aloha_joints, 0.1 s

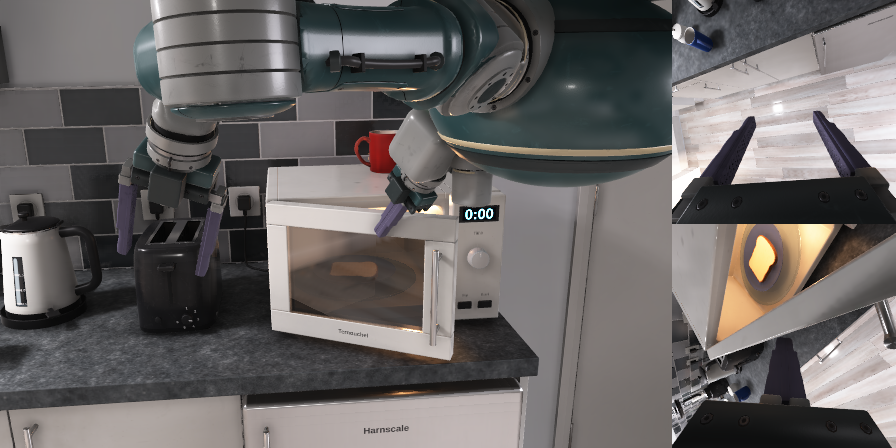R joints 30 40 -62 130 6 -98 -10, 356 -167 1173, 62 -16 -77, -74 20 -64, 0. L joints 43 92 -48 130 74 -62 169, 330 306 1260, 44 -8 -89, -73 -61 -31, 80. Torso joints 859. Camera -242 681 1479, 62 -74 -27, -77 -64 -1
[0.752, 1.607, -0.835, 2.262, 1.296, -1.089, 2.943, 1.00, 0.531, 0.697, -1.077, 2.264, 0.111, -1.715, -0.183, 0.00, 0.859]

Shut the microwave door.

[0.752, 1.606, -0.835, 2.263, 1.294, -1.090, 2.945, 1.00, 0.473, 0.858, -1.013, 2.312, 0.135, -1.643, -0.145, 0.00, 0.859]
